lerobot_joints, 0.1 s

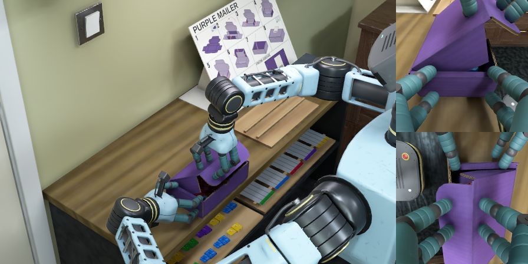R joints 84 3 -79 83 76 -98 73, 458 65 923, 11 1 -99, 99 8 11, 30, tips 18 -19 130, 19 28 130, -19 28 130, -19 -17 129. L joints 34 54 -45 91 124 -60 9, 487 140 851, 8 -90 -43, -100 -9 0, 60, tips 19 38 131, 19 -38 131, -19 -38 131, -19 38 131. Torso joints 633. Base. Camera -275 907 1879, 54 -58 -61, -73 -69 1
{"right_j1.pos": 83.5, "right_j2.pos": 3.5, "right_j3.pos": -78.9, "right_j4.pos": 83.0, "right_j5.pos": 76.0, "right_j6.pos": -98.0, "right_j7.pos": 72.8, "right_grip.pos": 27, "right_thumb_x.pos": 18.5, "right_thumb_y.pos": -18.5, "right_thumb_z.pos": 129.9, "right_index_x.pos": 18.6, "right_index_y.pos": 27.8, "right_index_z.pos": 130.2, "right_middle_x.pos": -18.6, "right_middle_y.pos": 28.1, "right_middle_z.pos": 130.2, "right_ring_x.pos": -18.6, "right_ring_y.pos": -17.1, "right_ring_z.pos": 129.3, "left_j1.pos": 33.6, "left_j2.pos": 54.0, "left_j3.pos": -45.2, "left_j4.pos": 90.8, "left_j5.pos": 124.0, "left_j6.pos": -60.3, "left_j7.pos": 9.4, "left_grip.pos": 54, "left_thumb_x.pos": 18.6, "left_thumb_y.pos": 38.0, "left_thumb_z.pos": 131.3, "left_index_x.pos": 18.6, "left_index_y.pos": -38.1, "left_index_z.pos": 131.2, "left_middle_x.pos": -18.6, "left_middle_y.pos": -37.9, "left_middle_z.pos": 131.2, "left_ring_x.pos": -18.6, "left_ring_y.pos": 38.0, "left_ring_z.pos": 131.0, "t1.pos": 632.5, "forward.pos": 0.0, "left.pos": 0.0, "turn_left.pos": 0.0}

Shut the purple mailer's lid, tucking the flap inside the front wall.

{"right_j1.pos": 83.6, "right_j2.pos": 8.0, "right_j3.pos": -85.2, "right_j4.pos": 98.9, "right_j5.pos": 59.9, "right_j6.pos": -92.4, "right_j7.pos": 84.4, "right_grip.pos": 19, "right_thumb_x.pos": 18.5, "right_thumb_y.pos": -13.6, "right_thumb_z.pos": 128.9, "right_index_x.pos": 18.6, "right_index_y.pos": 21.8, "right_index_z.pos": 129.2, "right_middle_x.pos": -18.6, "right_middle_y.pos": 22.2, "right_middle_z.pos": 129.2, "right_ring_x.pos": -18.6, "right_ring_y.pos": -12.1, "right_ring_z.pos": 128.3, "left_j1.pos": 33.7, "left_j2.pos": 53.6, "left_j3.pos": -46.0, "left_j4.pos": 90.2, "left_j5.pos": 122.8, "left_j6.pos": -60.2, "left_j7.pos": 9.5, "left_grip.pos": 59, "left_thumb_x.pos": 15.6, "left_thumb_y.pos": 42.1, "left_thumb_z.pos": 130.3, "left_index_x.pos": 18.6, "left_index_y.pos": -39.8, "left_index_z.pos": 131.7, "left_middle_x.pos": -18.6, "left_middle_y.pos": -37.9, "left_middle_z.pos": 131.3, "left_ring_x.pos": -18.6, "left_ring_y.pos": 38.7, "left_ring_z.pos": 131.0, "t1.pos": 631.6, "forward.pos": 0.0, "left.pos": 0.0, "turn_left.pos": 0.0}
